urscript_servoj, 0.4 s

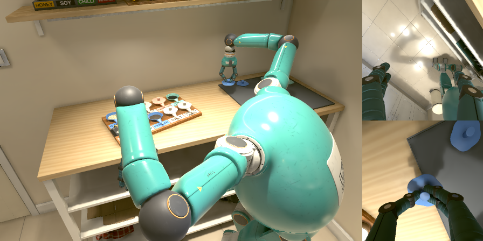R joints 87 122 -66 99 -68 85 -27, 381 -555 961, 1 0 -100, -88 -48 -1, 7, tips 0 -12 144, 12 10 146, -12 15 146. L joints 120 115 -62 127 -58 106 -45, 323 359 1056, 1 0 -100, 0 -100 0, 126, tips 0 75 145, 12 -74 147, -12 -74 147. Torso joints 391. Base. Camera -62 750 1578, 43 -71 -56, -87 -49 -4
servoj([1.5248, 2.1226, -1.1552, 1.7257, -1.1922, 1.4901, -0.4641]) # right
rq_move(240) # right
set_thumb([0.000, -0.012, 0.144]) # right
set_index([0.012, 0.010, 0.146]) # right
set_middle([-0.012, 0.015, 0.146]) # right
servoj([2.0924, 2.0095, -1.0870, 2.2160, -1.0040, 1.8417, -0.7782]) # left
rq_move(0) # left
set_thumb([0.000, 0.075, 0.145]) # left
set_index([0.012, -0.074, 0.147]) # left
set_middle([-0.012, -0.074, 0.147]) # left
set_torso([0.391])
set_base([0.000, 0.000, 0.0000])

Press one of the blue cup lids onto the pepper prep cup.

servoj([1.5744, 1.8966, -1.0059, 1.8563, -1.2666, 1.5872, -0.1276]) # right
rq_move(255) # right
set_thumb([0.000, 0.000, 0.139]) # right
set_index([0.012, 0.001, 0.142]) # right
set_middle([-0.012, 0.005, 0.143]) # right
servoj([2.0937, 2.0097, -1.0856, 2.2146, -1.0028, 1.8431, -0.7784]) # left
